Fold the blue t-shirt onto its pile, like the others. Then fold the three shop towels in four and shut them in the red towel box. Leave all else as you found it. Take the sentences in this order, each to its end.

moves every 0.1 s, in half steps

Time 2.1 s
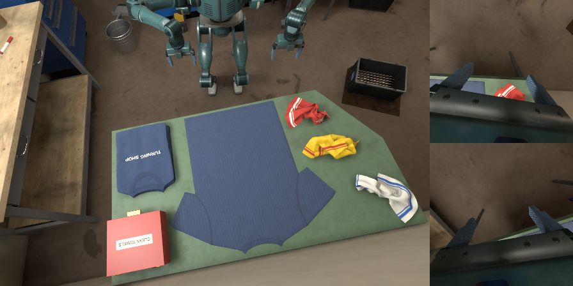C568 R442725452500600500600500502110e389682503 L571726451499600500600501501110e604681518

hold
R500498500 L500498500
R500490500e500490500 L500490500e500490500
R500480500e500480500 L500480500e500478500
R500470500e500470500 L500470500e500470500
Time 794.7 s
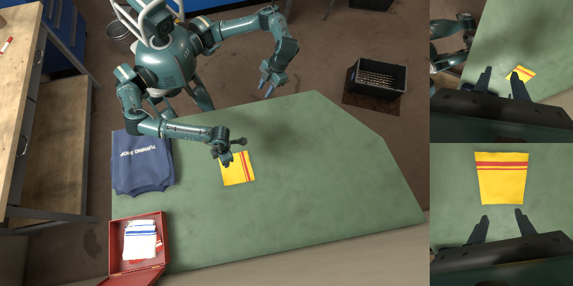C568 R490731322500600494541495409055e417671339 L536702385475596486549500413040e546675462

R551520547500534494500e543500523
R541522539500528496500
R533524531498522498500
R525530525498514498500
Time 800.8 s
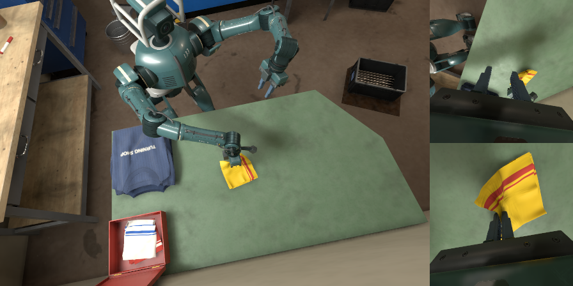C568 R501753325502600492519492402004e429681342 L536702385475596486549500413040e546675462

R498460486504494506500
R496458482504494506500
R496458480504494506500
R496458478504494508500
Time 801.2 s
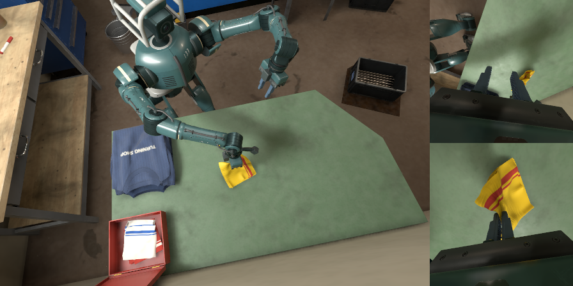C568 R501745321498600494523495403004e430680344 L536702385475596486549500413040e546675462

R493462476504492508500
R491470474504490506500
R489474470502486506500
R483476466498478506500
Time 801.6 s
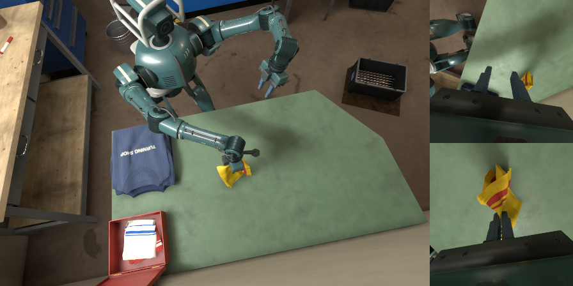C568 R499736316494600497530499405004e434682346 L536702385475596486549500413040e546675462

R477476465496472506500
R467476459494472506500
R461478455494470506500
R455480453494470508500
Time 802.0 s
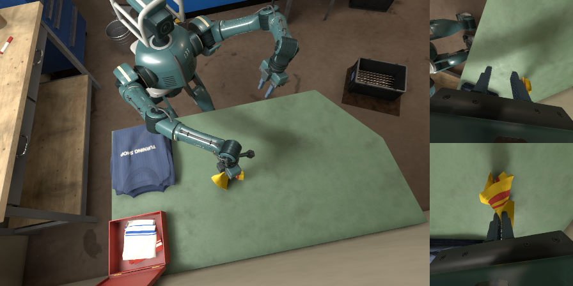C568 R492731306490599492552498414004e431680344 L536702385475596486549500413040e546675462

R451482451494470508500e470480485
R449484449494470506500
R447484449496470506500
R449488449496470506500
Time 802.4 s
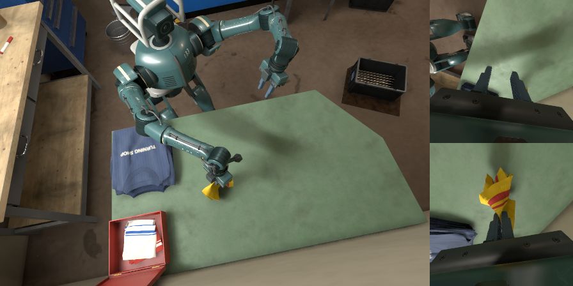C568 R481727295487598486570499429004e423676340 L536702385475596486549500413040e546675462

R451490451494470506500
R453494453494470506500
R457498455496470504500
R459498457496470504500e464492487
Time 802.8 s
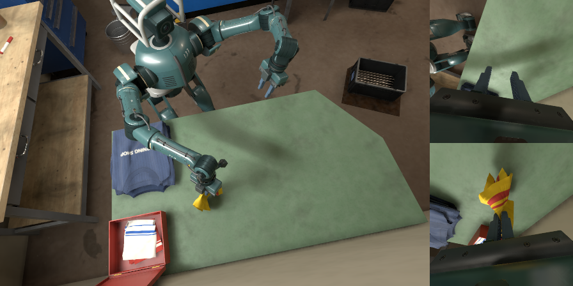C568 R472726286487597480583499444004e414675336 L536702385475596486549500413040e546675462

R461498457496470502500e462490489
R461498457496470500500
R461502457496470500500
R463500459494470502500
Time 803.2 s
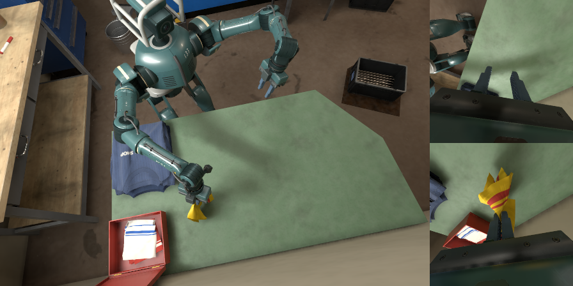C568 R462726276492596474595499468004e405674333 L536702385475596486549500413040e546675462

R463500459494470502500
R463500459496470500500
R461502459496470500500
R463502461496470502500
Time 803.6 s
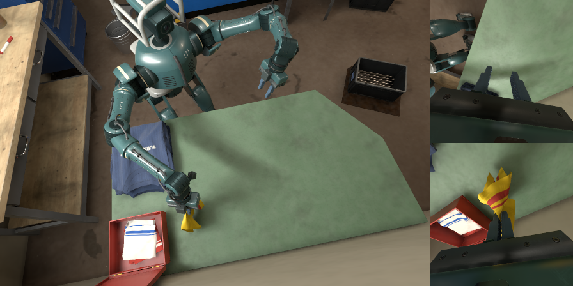C568 R454726267499595470600499491004e396676331 L536702385475596486549500413040e546675462

R463502461496470502500
R463502461496470500500e472506495
R463504461496470500500e474506497
R471502471496476502500
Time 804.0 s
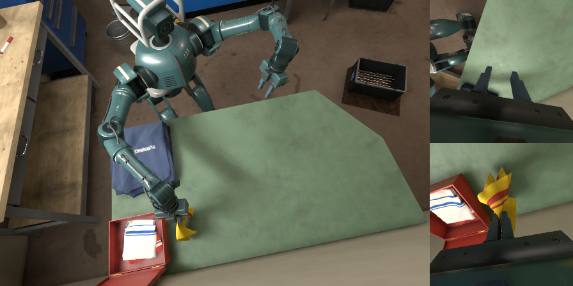C568 R446726258505594467599499514004e390678329 L536702385475596486549500413040e546676462

R480504480498484502500
R492502490498492500500
hold
hold
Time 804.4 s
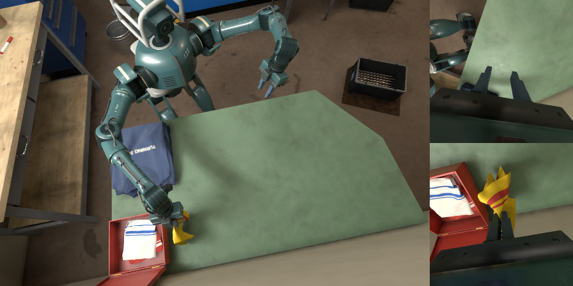C568 R443727255508594466598500522004e388679329 L536702385475596486549500413040e546675462

hold
R500500500
hold
hold
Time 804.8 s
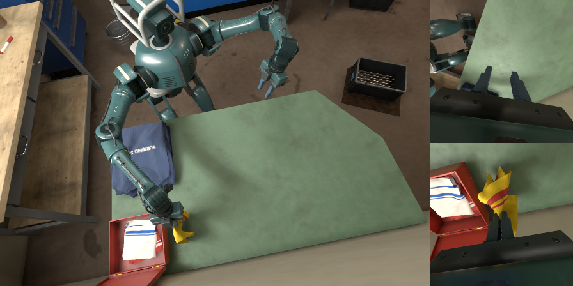C568 R443727255507594466598500521004e388679329 L536702385475596486549500413040e546675462

hold
hold
hold
hold
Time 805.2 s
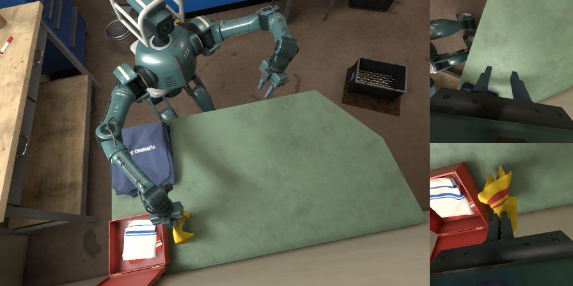C568 R443727255507594466598500521004e388679329 L536702385475596486549500413040e546675462

hold
hold
hold
hold
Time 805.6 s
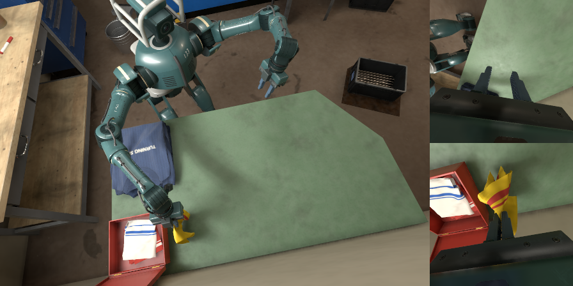C568 R443727255507594466598500521004e389679329 L536702385475596486549500413040e546675462

hold
hold
hold
hold
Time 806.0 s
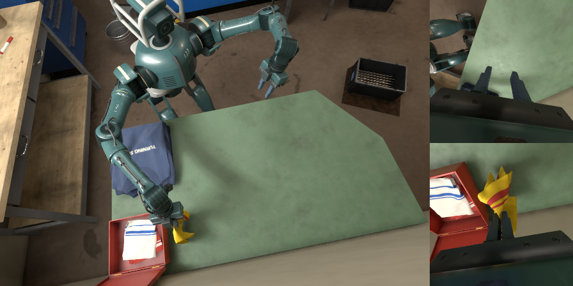C568 R443727255507594466598500521004e389679329 L536702385475596486549500413040e546675462

hold
hold
hold
hold
R492502496
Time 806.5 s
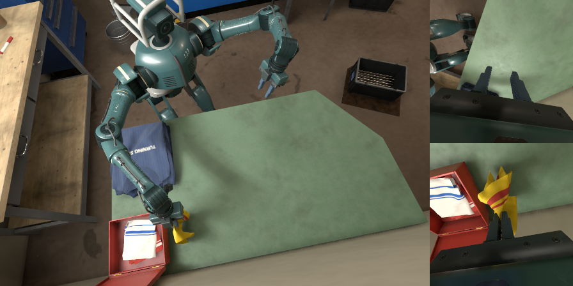C568 R443727255507594466598500521004e389679329 L536702385475596486549500413040e546675462

R484504492502498500500
R474508489
R468510485502498500500
R464510483502498502500
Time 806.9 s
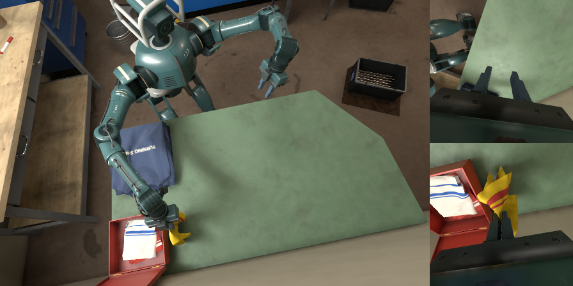C568 R438728253508594468597500523004e386680328 L536702385475596486549500413040e546676462

R464512483502498502500
R466512485502498500500
R464512485502498500500
R466512487502498502500
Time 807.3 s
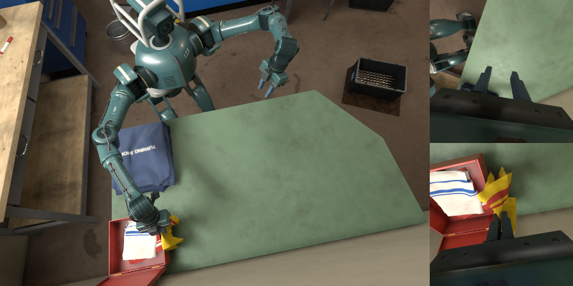C568 R430731249508595469597500524004e383683328 L536702385475596486549500413040e546676462

R466512489502498502500
R466512489502500500500
R466512489502500500500
R466512491502500502500
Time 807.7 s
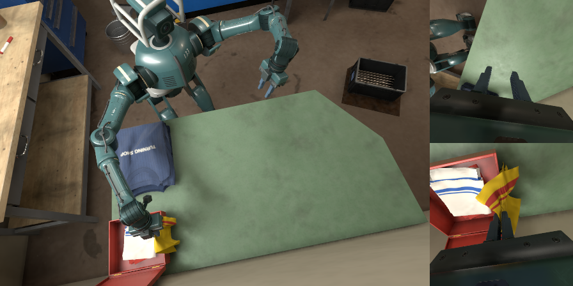C568 R423734247508595471597500525004e381685327 L536702385475596486549500413040e546676462

R466512491502500502500
R466514493502500500500e490502498
R468514493502500500500
R476510495502500500500
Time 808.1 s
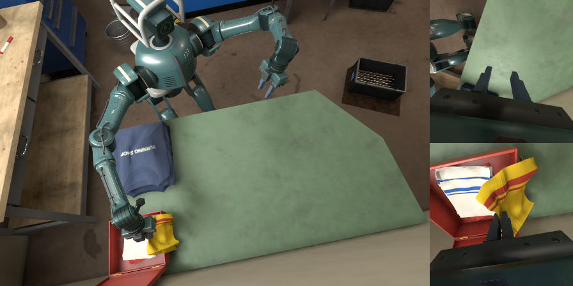C568 R415737245507596473597500525004e378686327 L536702385475596486549500413040e546676462

R484506496
R492504498
hold
hold
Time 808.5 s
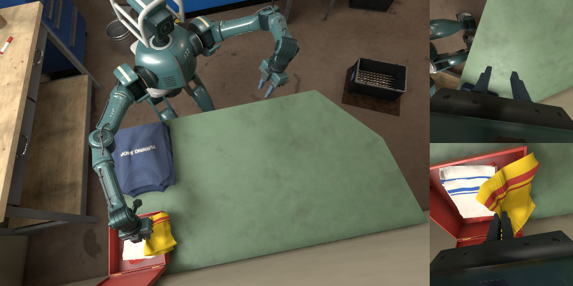C568 R413738244507596473597500525004e378687327 L536702385475596486549500413040e546676462

hold
hold
hold
hold
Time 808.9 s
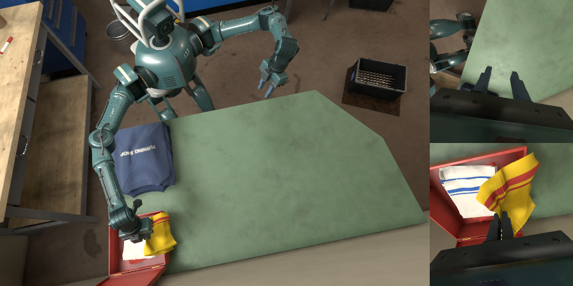C568 R413738244507596473597500525004e378687327 L536702385475596486549500413040e546676462

R494502498
R488508494500502500500
R480514490500504500500
R476518491498504500500
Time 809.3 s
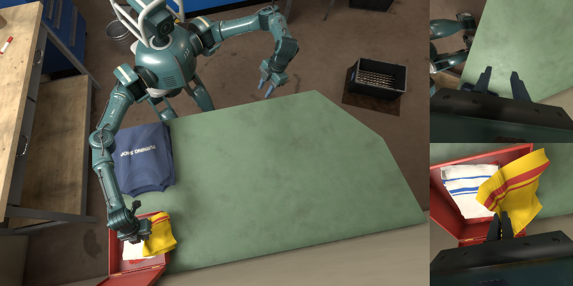C568 R411739244507596473597500524004e377688327 L536702385475596486549500413040e546676462

R472520491498506500500
R472522491500506500500
R474522489498506500500
R476520491
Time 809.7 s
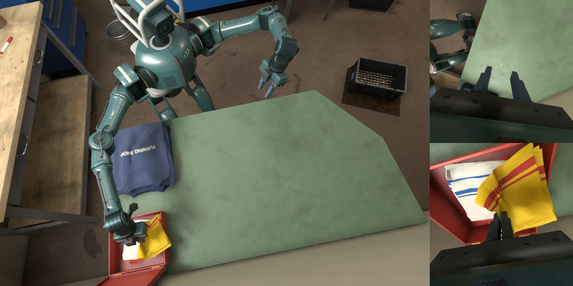C568 R405744241506596472598500519004e375690327 L536702385475596486549500413040e546676462

R476520493500502500500
R476522493500502500500
R478522494500502500500
R478522494
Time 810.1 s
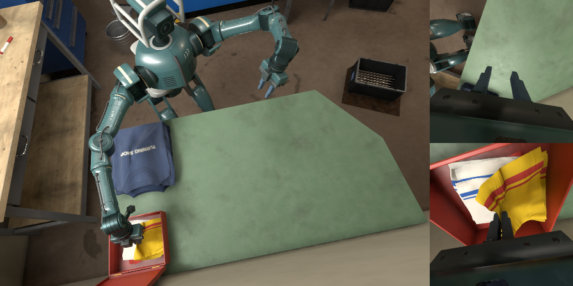C568 R400749240505596472598500518004e374693327 L536702385475596486549500413040e546676462

R478520494500502500500
R480518496
R482516496
R482516496
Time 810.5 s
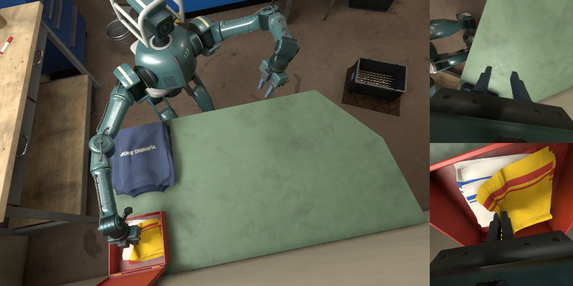C568 R395753238505596471599499517004e373696327 L536702385475596486549500413040e546676462

R484516498
R484514498
R488510498
R492506498
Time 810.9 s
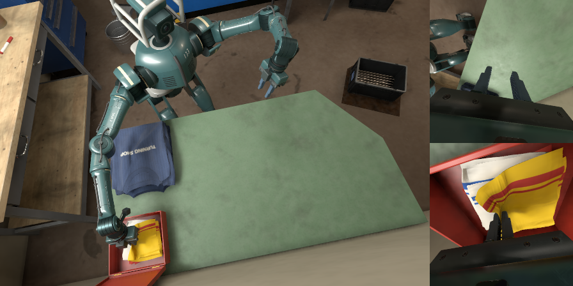C568 R392756238505596471599499517004e372697327 L536702385475596486549500413040e546676462

hold
R498502500
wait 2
R498502500500500502500
R496502500
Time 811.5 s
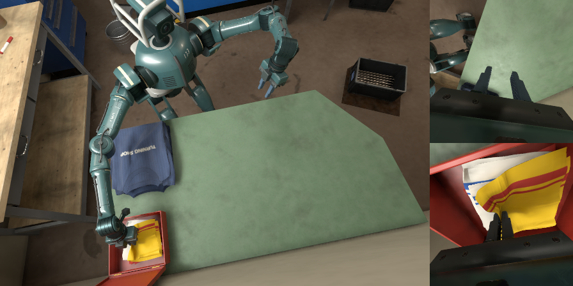C568 R392756238505596471599499517004e372698327 L536702385475596486549500413040e546676462

R492504500502500500500
R490504500
R492504500502498502500
R492504502
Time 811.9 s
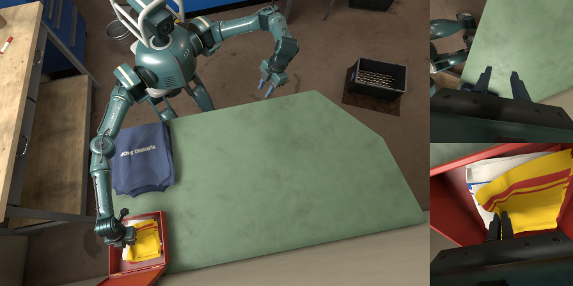C568 R390757238505596473599500517004e372698326 L536702385475596486549500413040e546676462

hold
hold
hold
R500500498500500500496
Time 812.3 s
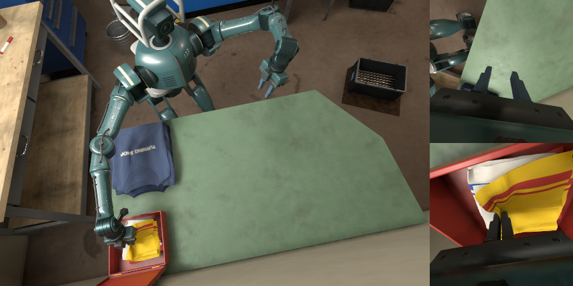C568 R389757238505596473598500517004e372698327 L536702385475596486549500413040e546676462

R498500498
R498502500500500500507
R496504500
R494502498500500500509
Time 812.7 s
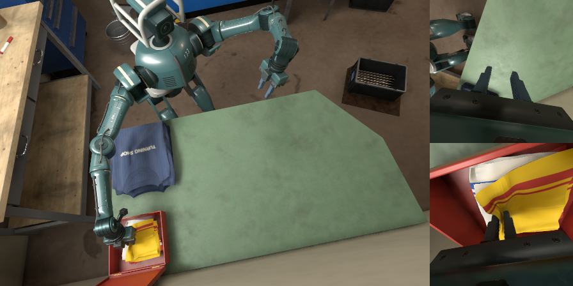C568 R389757238505596473599500517011e372699327 L536702385475596486549500413040e546676462

R494500498
R496500500500500500507
R494500500
R490498498
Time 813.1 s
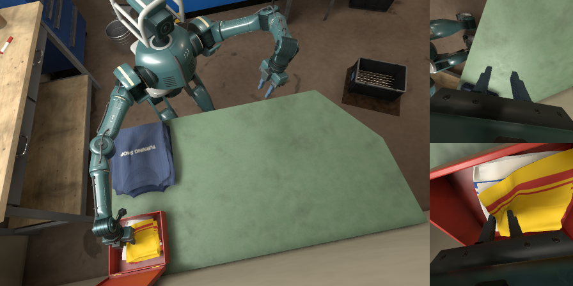C568 R387757238505596473599500517025e372699327 L536702385475596486549500413040e546676462

R488500498
R486500498
R486500498
R486500498
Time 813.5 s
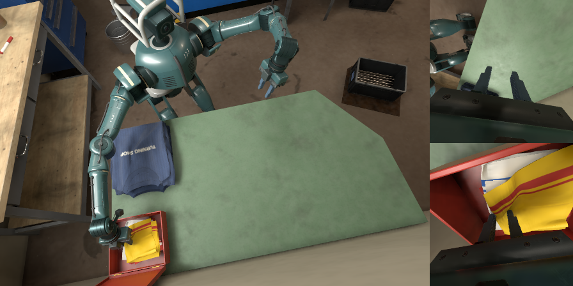C568 R384757238505596473599500517025e371699327 L536702385475596486549500413040e546676462

R490498498500500500497
R494492498500500500509
R498478500
R500466502
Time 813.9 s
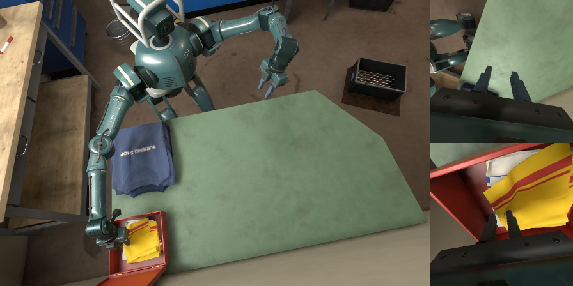C568 R383754237505596473598500517022e371698327 L536702385475596486549500413040e546676462

R500460504e494474500
R500458506e496472500
R504462508502500500500e498478502 Le500498500
R508466512506500500500
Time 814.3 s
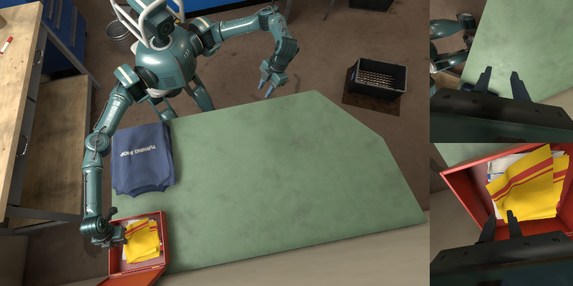C568 R383746239505596474598500517024e370693327 L536702385475596487549500413040e546676462

R512468518506500500500
R519470524504500502500
R525468527504500502500
R529470529506498502500
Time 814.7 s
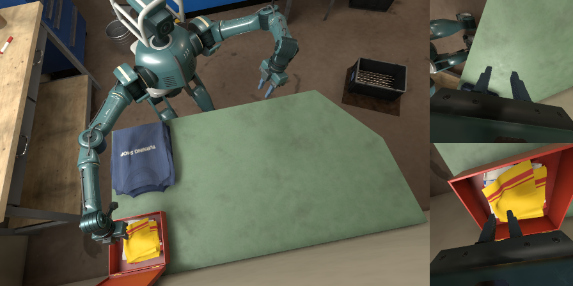C568 R387739244504597477598500517024e367689329 L536702385475596486549500413040e546675462

R523478524
R516484518502500500500
R508492510
hold
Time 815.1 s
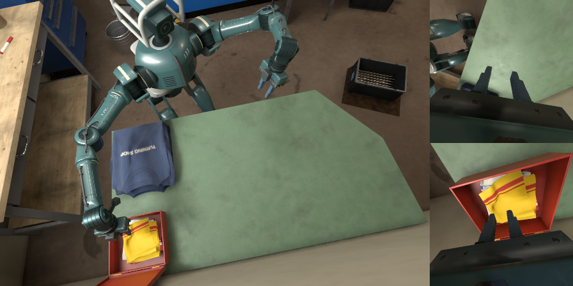C568 R391735248503598479598500518024e364686330 L536702385475596486549500413040e546675462

hold
R506510506502502500500
R512520514502506500494
R516532520502510500500
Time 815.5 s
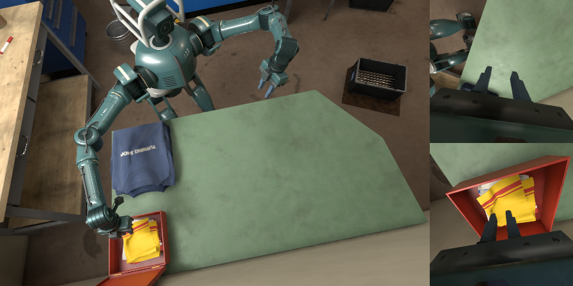C568 R393739250503598480599500515018e364687330 L536702385475596486549500413040e546675462

R519540524500514498494
R519544524500516500500e484504504
R516542520502514500500e496502500
R514536514502510500500
